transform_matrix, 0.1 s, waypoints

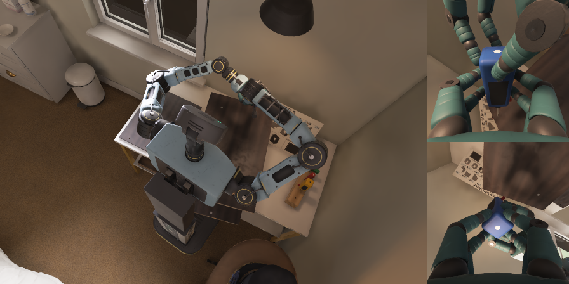R 438 -49 1437, 50 1 -87, -50 82 -28, 16, tips 20 -16 129, 19 16 130, -19 18 130, -19 -19 130. L 463 -47 1395, -4 -95 -32, -84 21 -50, 34, tips 18 24 130, 19 -26 130, -19 -25 131, -19 25 130. Base. Camera -256 -200 2448, 37 16 -91, 56 -82 8
right matrix: -0.706 -0.502 0.500 0.438 -0.577 0.817 0.006 -0.049 -0.411 -0.284 -0.866 1.437; gripper: 0.016; thumb: 0.020 -0.016 0.129; index: 0.019 0.016 0.130; middle: -0.019 0.018 0.130; ring: -0.019 -0.019 0.130
left matrix: -0.536 -0.843 -0.044 0.463 -0.247 0.206 -0.947 -0.047 0.808 -0.496 -0.318 1.395; gripper: 0.034; thumb: 0.018 0.024 0.130; index: 0.019 -0.026 0.130; middle: -0.019 -0.025 0.131; ring: -0.019 0.025 0.130
base: 0.000 0.000 0.000

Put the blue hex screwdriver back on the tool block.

right matrix: -0.712 -0.492 0.501 0.437 -0.569 0.822 0.000 -0.049 -0.412 -0.285 -0.866 1.437; gripper: 0.000; thumb: 0.018 0.018 0.106; index: 0.019 -0.033 0.085; middle: -0.019 -0.032 0.085; ring: -0.019 0.032 0.086
left matrix: -0.530 -0.847 -0.033 0.463 -0.256 0.197 -0.946 -0.046 0.808 -0.493 -0.321 1.396; gripper: 0.042; thumb: 0.018 0.029 0.130; index: 0.019 -0.031 0.130; middle: -0.019 -0.030 0.131; ring: -0.019 0.030 0.130
base: 0.000 0.000 0.001
